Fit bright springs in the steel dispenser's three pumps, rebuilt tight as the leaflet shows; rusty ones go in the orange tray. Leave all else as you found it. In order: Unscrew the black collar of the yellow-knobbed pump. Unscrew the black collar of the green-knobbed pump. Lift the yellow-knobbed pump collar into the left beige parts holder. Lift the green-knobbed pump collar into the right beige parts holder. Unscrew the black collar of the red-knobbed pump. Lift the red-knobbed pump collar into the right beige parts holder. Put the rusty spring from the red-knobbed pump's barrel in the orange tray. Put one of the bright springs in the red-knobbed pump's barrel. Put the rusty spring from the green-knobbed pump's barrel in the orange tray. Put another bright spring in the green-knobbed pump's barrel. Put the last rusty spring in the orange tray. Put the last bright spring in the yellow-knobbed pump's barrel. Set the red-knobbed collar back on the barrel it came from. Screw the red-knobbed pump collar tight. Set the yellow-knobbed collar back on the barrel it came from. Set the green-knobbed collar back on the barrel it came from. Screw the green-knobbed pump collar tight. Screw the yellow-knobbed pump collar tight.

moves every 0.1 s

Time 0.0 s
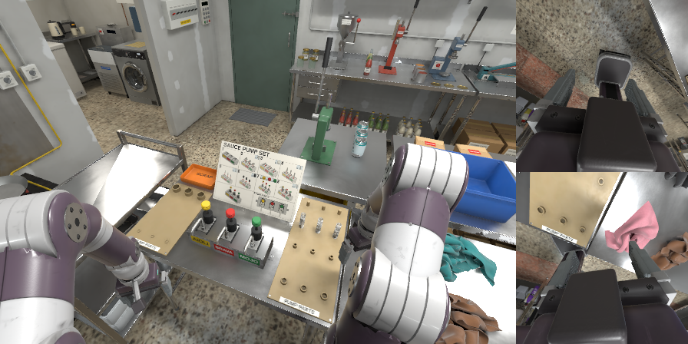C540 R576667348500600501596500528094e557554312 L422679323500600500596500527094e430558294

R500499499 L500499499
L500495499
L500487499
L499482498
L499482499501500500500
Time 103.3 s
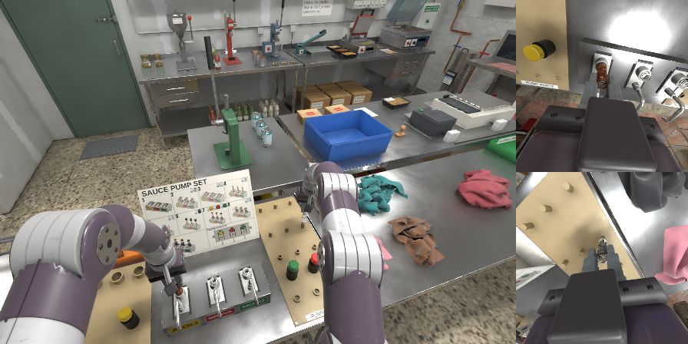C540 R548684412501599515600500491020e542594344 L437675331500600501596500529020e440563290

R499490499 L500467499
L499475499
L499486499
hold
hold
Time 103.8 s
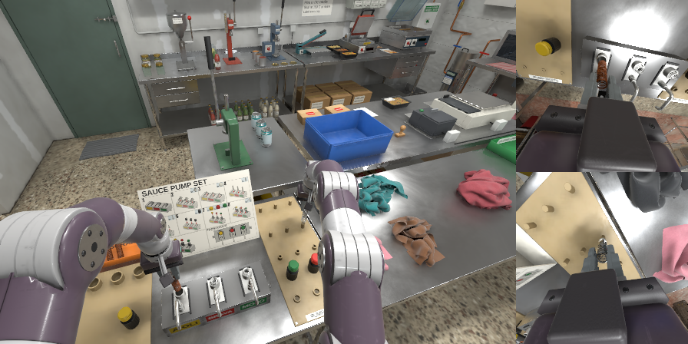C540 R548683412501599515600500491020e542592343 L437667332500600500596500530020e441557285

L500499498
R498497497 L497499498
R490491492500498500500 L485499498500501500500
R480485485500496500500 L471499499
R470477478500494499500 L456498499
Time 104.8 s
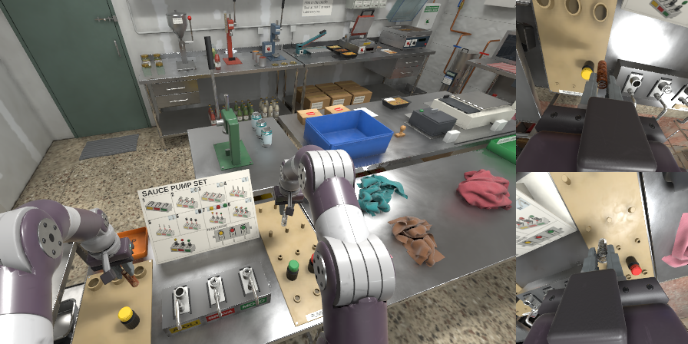C540 R522667394499599516599499511020e530569331 L401667336499600503595500530020e424561288

R456486468499488500500 L449507529509497506500
R455491467499487500500 L454509536512496507500
R454495466499487500500 L461511543514495508500
R455497466499486501500 L467511549516494509500
R455499466499486501500 L471512552518494509500
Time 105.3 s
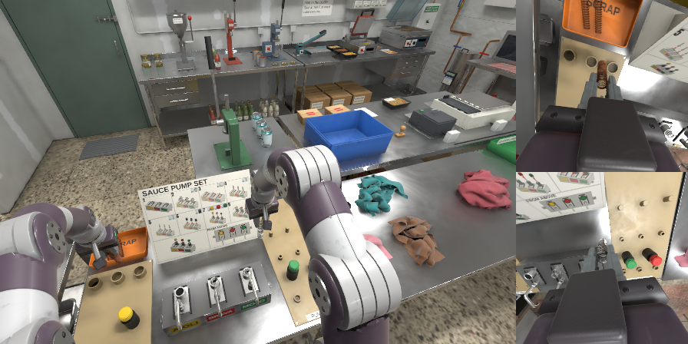C540 R499664377496599515594499534020e519561321 L380673358487596524592503539020e415572295

R455499466499486501500 L475512553519495508500
R454499466499486500500 L476512553519495508500
R454499466499486501500 L477511551518495507500
R454500466499486501500 L482508542515496506500
R455499466499486501500 L488505530512497504500
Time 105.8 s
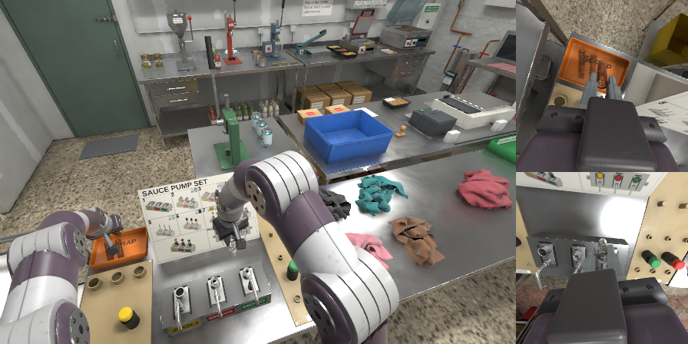C540 R474664360492599513583499556020e508558312 L368680382474584548588501547020e411590304

R455499466500486501500 L495501516
R455499466500486501500
R455499466499486501500 L502497501
R454499466499486501500
R454500467499486501500
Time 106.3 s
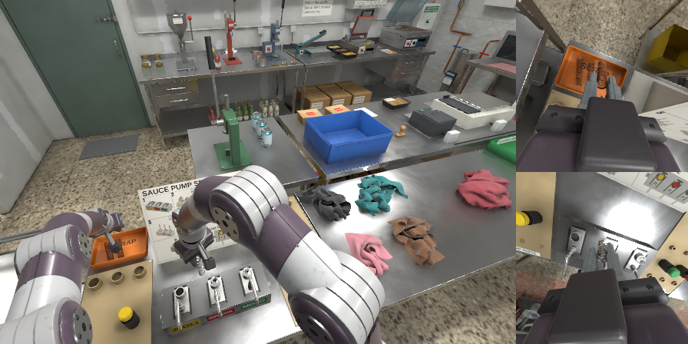C540 R450664343489599510566499575020e496559305 L367680385473582551588500547020e410593305

R456500468500486501500
R465500473500488501500
R474499479500492501500
R486499489499496501500
R496499496
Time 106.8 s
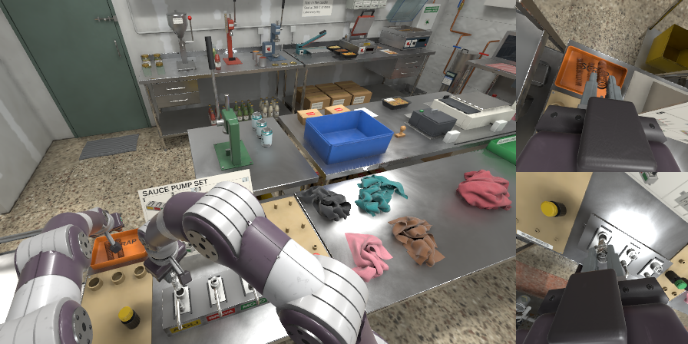C540 R436664333487599508555500584020e488562299 L368680385473582551588500547020e411593305

hold
hold
hold
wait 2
R502499500 L502498499
hold
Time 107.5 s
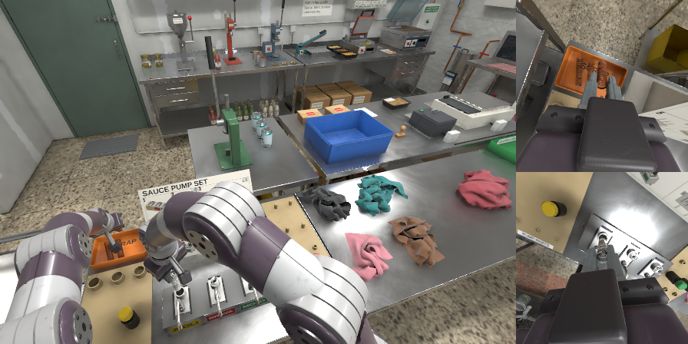C540 R436664333487599508555500584020e488562299 L368680385473582551588500547020e411593305

R502499499
hold
hold
R502504499
R502509499501500500500
R501511499
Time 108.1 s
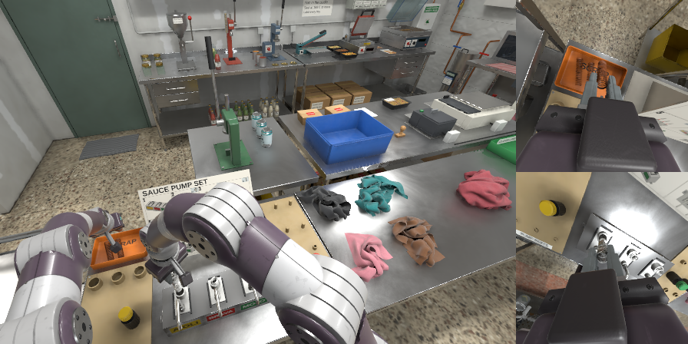C540 R437666332487599508555500584020e487563300 L368680385473582551588500547020e411593305

R500510499
R501509499
R502507499
R502506499
R502505499
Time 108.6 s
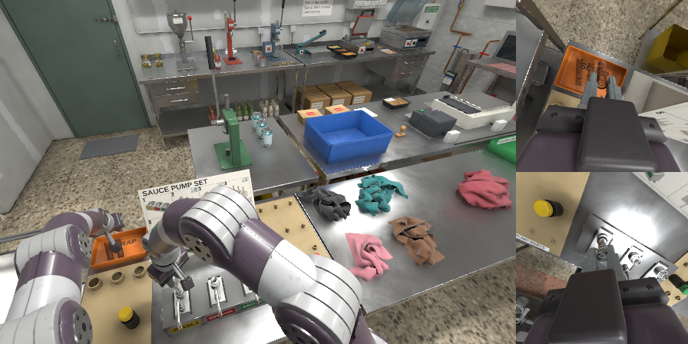C540 R437671332487599509555500584020e486566301 L368680385473582551588500547020e411593305

hold
R501500499
hold
hold
R502507499 L502510500
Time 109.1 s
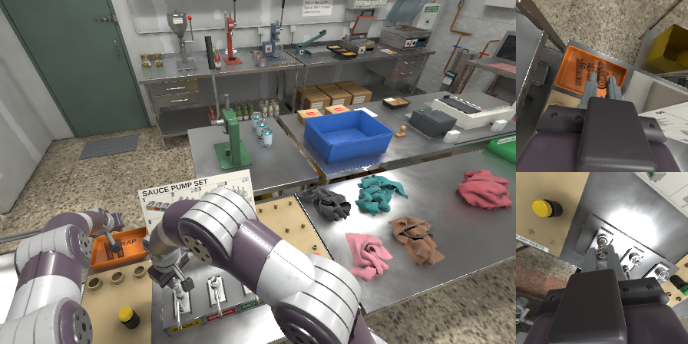C540 R436672332487599509555500584020e485567301 L368680385473582551588500547020e411593305

R502516499 L501522500501500501500
R502522500 L501532500
R501523500 L500534499
R501523499 L501530499
R501521499 L501523499
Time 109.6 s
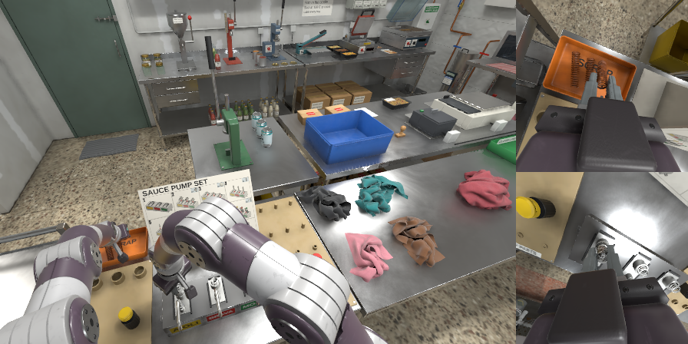C540 R437684332488599508555500584020e482574303 L368697385472581551588500547020e410605307

R502517499 L502512498
R502512499
R502506499
R502502499500500500513 L501498499500500500520
hold
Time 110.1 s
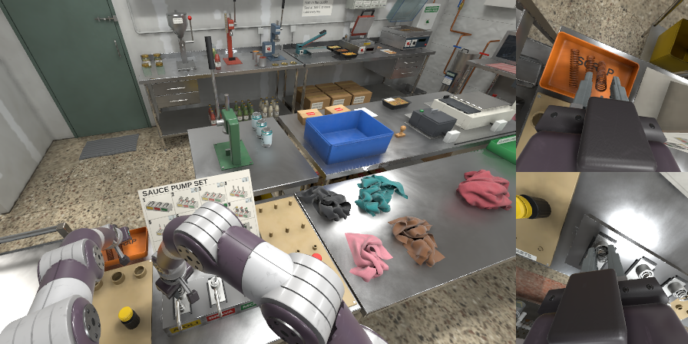C540 R437689332487599509555500584033e480578304 L368699385472581552588500547041e409607308

R501499499
L502499500
hold
hold
L501498499
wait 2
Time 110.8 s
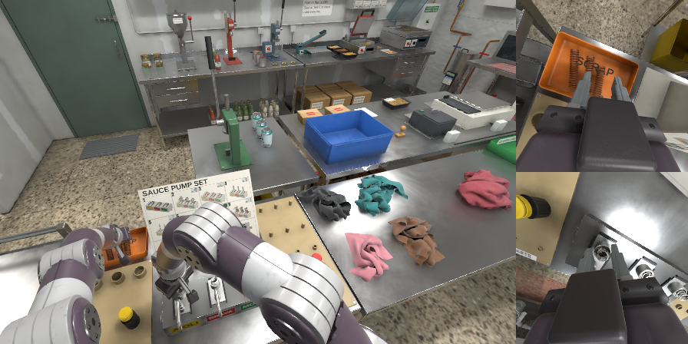C540 R436689332487599509555500584033e480578304 L368699385472581552588500547040e409608308

R501485500 L503486495
R503471500 L505473491
R512461502500501500500 L508460486499500500500
R524461505500504499503 L512455480497501499500
R538474510499507499500 L516458471493502498500
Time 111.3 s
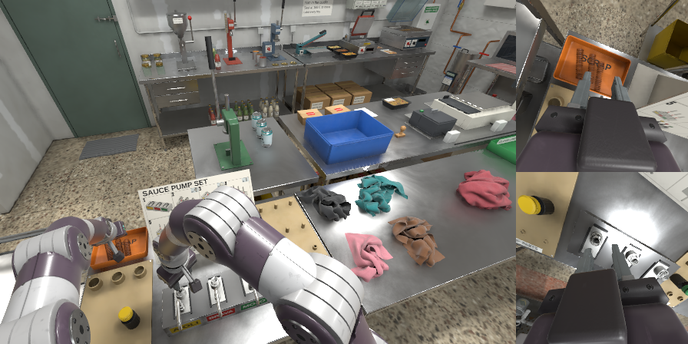C540 R441675334488599509557500582036e487567302 L371685380473582551588500547040e412592304

R550490513499508498503 L519468462489503496500
R555498515499509497500 L521481457485504495500
R556500515498510497500 L522491454483505494500
R555500515499510498500 L523496452482505493500
R556501514499510498505 L523497451481505492500
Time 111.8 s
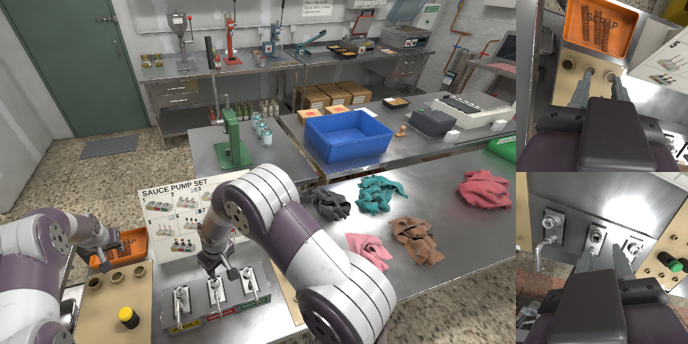C540 R470673342492599508570500571044e500560307 L381675356484595528592504539040e415574295

R556500514499510497500 L523497450481506492500
R557500514499510497500 L523498450482506491504
R556500514499509497500 L524503450484505491500
R556501514498509498505 L525510450487504492509
R556500514498510498500 L523519453491503495500
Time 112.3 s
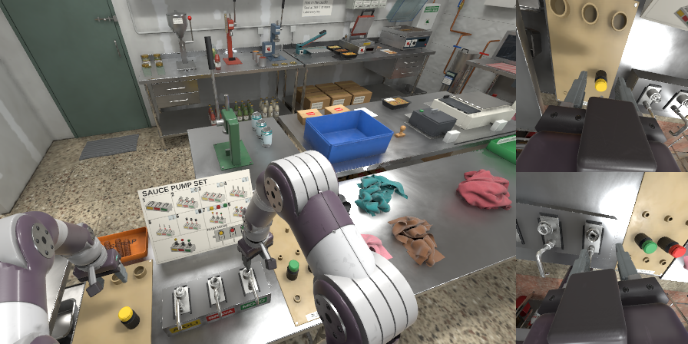C540 R499673350496600506581500558049e514557312 L393677331499600503595500530053e416567290

R556500514499510498500e516500508 L521525458495502498505e503506492
R556501514499510497500 L517525467
R556501514498510498505 L512519477
R555500515498510498500 L507510487
R555500515498509498500
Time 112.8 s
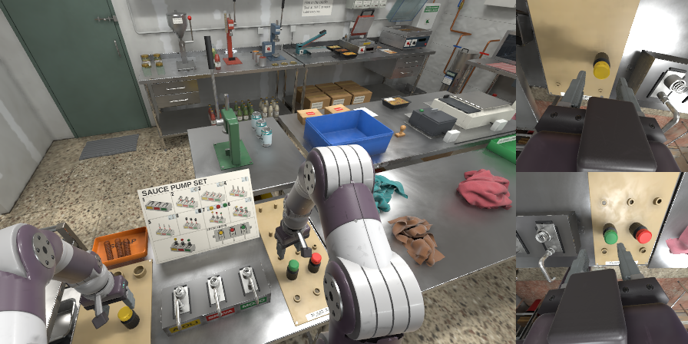C540 R527673357499600503590500543054e529557318 L399687318500600501596500529058e417569288

R555501514498509499500
R554502513498510499504
R549511512499509499500
R541520510499507499500
R524526505
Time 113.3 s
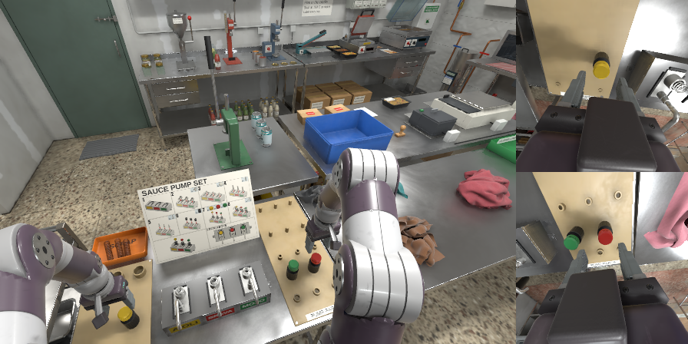C540 R551679364499600500595501530058e544564324 L399687318500600500596500529058e417569287

R509526501500502499500
R501517499
hold
R500499499501500499500
hold
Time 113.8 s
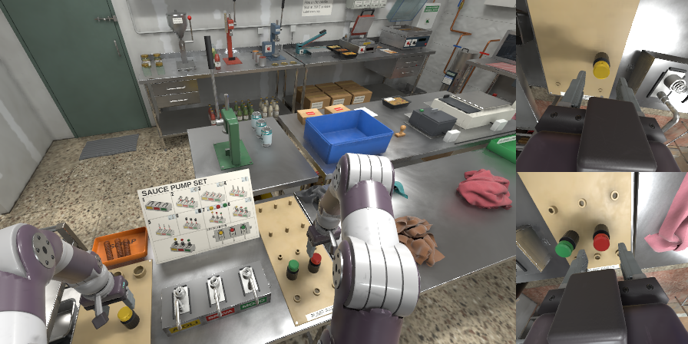C540 R552685364500600500596500529058e546569328 L399687318500600500596500529058e417569287

hold
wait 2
L499500499
R500500499 L499500499
hold
hold
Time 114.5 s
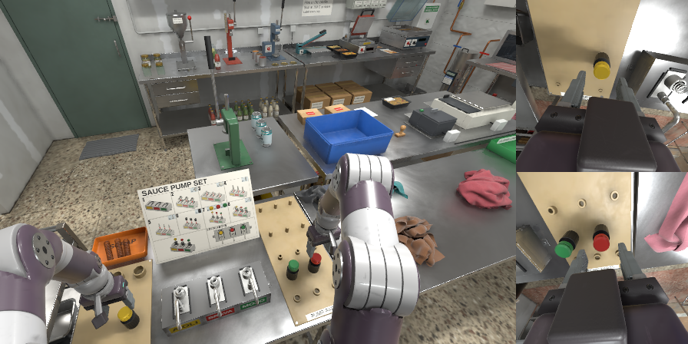C540 R552685364500600500596500529058e546569328 L398687318500600500596500529058e417569287

hold
R499510499
R499523498
R500535498
R500539499
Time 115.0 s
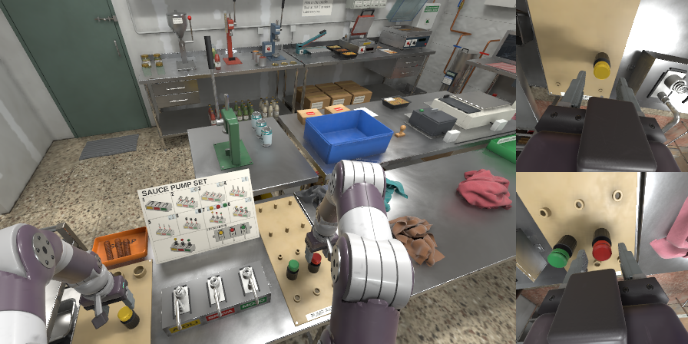C540 R552696364500600500596500529058e546576332 L398687318500600500596500529058e417569288

R500533499
R500523498
R500511498
R500503499
hold
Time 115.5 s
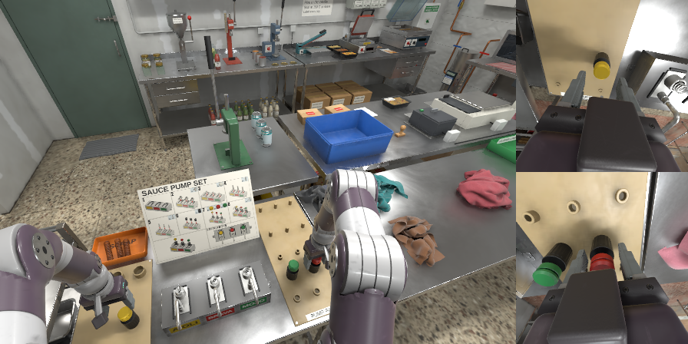C540 R552705364500600500596500529058e547584335 L398687318500600500596500529058e417569287

R500499499500500500479
hold
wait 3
R500499499500500500494
hold
hold
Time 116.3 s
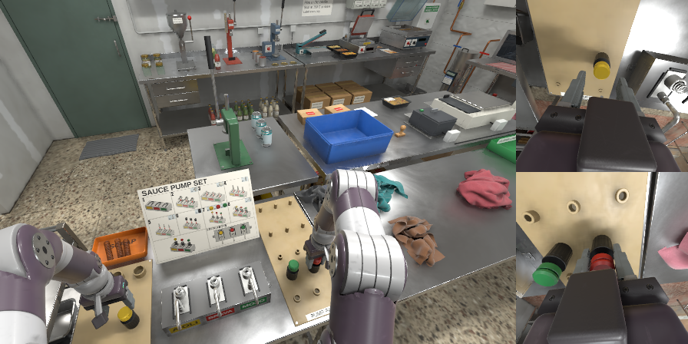C540 R552705364500600500596500529041e547585335 L398687318500600500596500529058e417569287

R500486499
R500471499
R500456500
R500448500
R498444499500498500500
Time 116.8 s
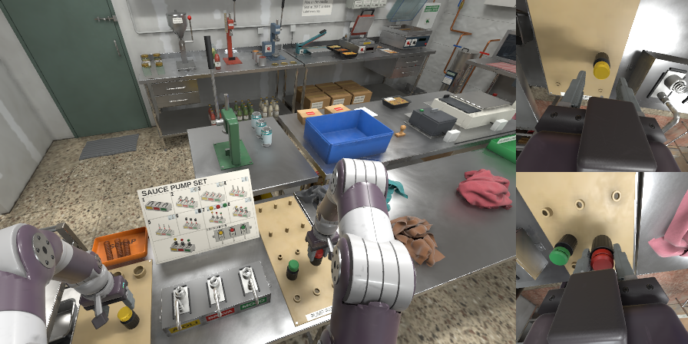C540 R552689364500600500596500529041e546572329 L398687318500600500596500529058e417569287

R495445498500494500500
R485449496499483500500
R473456493499471500500
R462471490499458501500
R454484487499450501500
